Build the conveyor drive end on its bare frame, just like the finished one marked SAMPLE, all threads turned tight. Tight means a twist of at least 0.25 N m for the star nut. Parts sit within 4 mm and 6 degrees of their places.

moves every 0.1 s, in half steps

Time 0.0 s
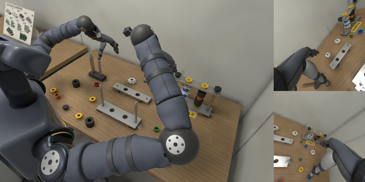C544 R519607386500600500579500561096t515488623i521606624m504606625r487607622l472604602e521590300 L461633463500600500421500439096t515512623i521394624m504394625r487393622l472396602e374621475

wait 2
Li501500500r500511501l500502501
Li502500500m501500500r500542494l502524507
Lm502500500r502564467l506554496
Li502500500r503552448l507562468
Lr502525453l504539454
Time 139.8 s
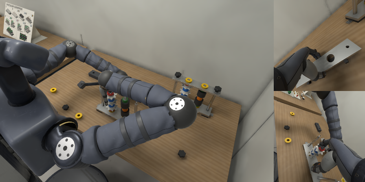C544 R464655402500600501479499598073t515503624i524591625m507591625r490540566l479539559e528594324 L496704463500600500448500414050t515486625i524421626m507422626r490457556l478458551e410622457

R601476492e513524413 Lt501471493i499510498m499517495
R603486495e511530425 Lt501473495m499516496
R605494496 Lt501474495i499509499
R605504496 Lt501473495
R603512495 L499496498t501472494i499510499
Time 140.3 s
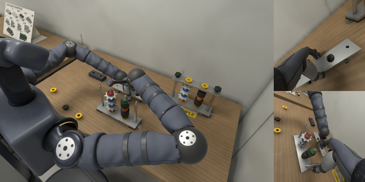C544 R493652401500600500479500598073t515503624i524591625m507591625r490540566l479539559e531602304 L496704463500600500448500414050t515486624i523421625m506421626r490457556l478458551e410622457

R601520496 L497474495t501470493i499512498m500518495
R600526495500502500500 L496444489t502468492i499513498m500519494e492462502
R596534492 L493416474t502466492m500520494e489446501
R593540490499502498500 L487400461i499513498e484436500
R589546487499504498500 L483398452e485436497
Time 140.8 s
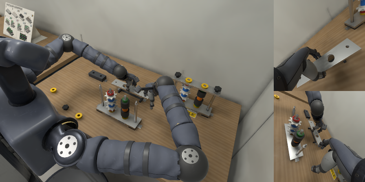C544 R520660399500600500480500598073t515503624i524591625m507591625r490540566l479539559e532611297 L494689457500600500448500414050t515486625i524421625m507421626r490457556l478458551e408612457

R583550488 L481402449t501468492m499519494e484440495
R566546491502504499500 L478406444t501469493i499512499e484444493
R547536494 L475410438498502501500t501471494i500511499m499518495e487444489
R523520496 L470414434e488446486
L468418431t501472494m500517495e489448484
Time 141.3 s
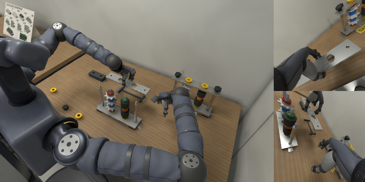C544 R535671398500600500483500599073t515503624i524591625m507591625r490540566l479539559e533616295 L488665442500600500448500415050t515486625i524421626m506421626r490457556l478458551e403597455

L467422429i499510498e492450482
L466428427e495452478
L464452424e502462478
L464480424e509474479
L472506438e516488484
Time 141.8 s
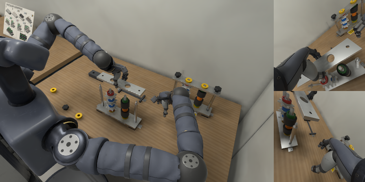C544 R535671397500600500483500599073t515503624i524591625m507591625r490540566l479539559e533616295 L479651422500600500448500415050t515486625i524421625m507421626r490457556l478458551e403586450

L480524456e520500487
R500500500 L489520476
hold
hold
hold
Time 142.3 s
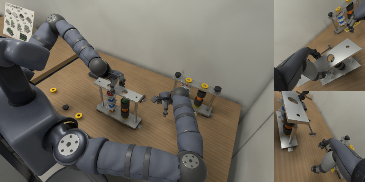C544 R535671398500600500483500599073t515503624i524591625m507591625r490540566l479539559e533616295 L476655416500600500448500415050t515486625i524421625m507421626r490457556l478458551e406586448

L500500500
L500504500501500502500
L500508500
L500508500504498503500
L500508500
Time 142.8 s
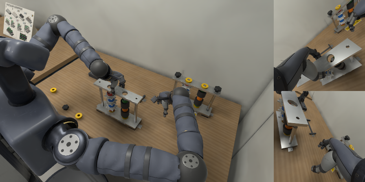C544 R535671398500600500483500599073t515503624i524591625m507591625r490540566l479539559e533616295 L476657416498600501448500414050t515486625i524421625m507421626r490457556l478458551e407587448

L500506500
L500508500
L499508498
L499508498
L499506498t502471494i499510499m499518495
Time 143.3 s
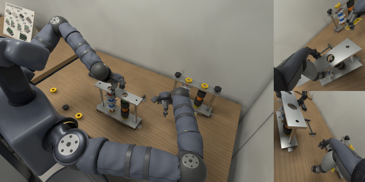C544 R535671397500600500483500599073t515503624i524591625m507591625r490540566l479539559e533616295 L476660416498600501448500414050t515486625i524421625m507421626r490457556l478458551e408588448

L500506500
L498508501
L498508501
L500508500
L499508498
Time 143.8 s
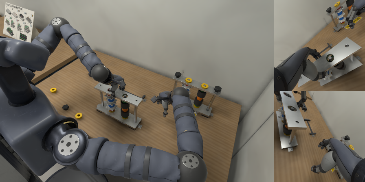C544 R535671397500600500483500599073t515503624i524591625m507591625r490540566l479539559e533616295 L476662416498600501448500414050t515486625i524421625m506421626r490457556l478458551e409590448

L499508498
L497510499
L500498500500500500500t503469493i499512499m499519494
hold
hold
